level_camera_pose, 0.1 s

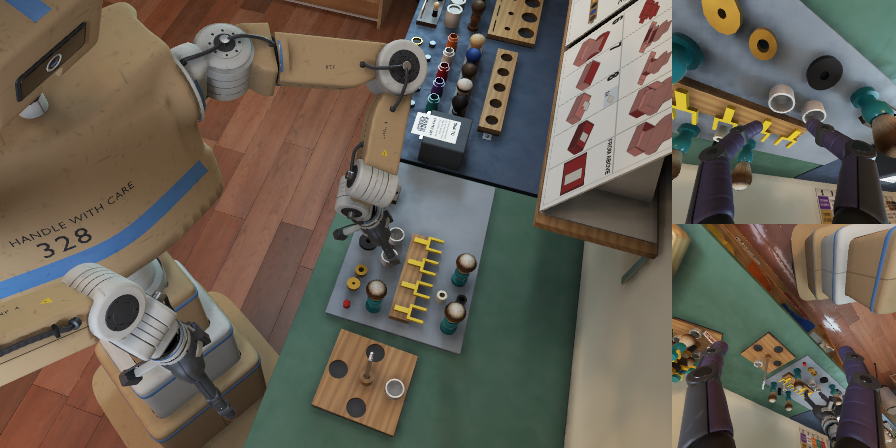R -175 878 294, 20 98 10, -46 0 89, 126, tips 0 -74 146, 0 74 147. L 148 1077 643, 39 91 10, -25 0 97, 50, tips 0 34 146, 0 -33 147. Base. Camera 1151, 2 84 54, 100 -2 0
R456719323520598510454500589126t500500500i500500500 L537769411539591510475500597050t500500500i500500500 B500500500

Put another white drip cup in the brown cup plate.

R456720323 L537769411539591511474500597050t500501500i500499500
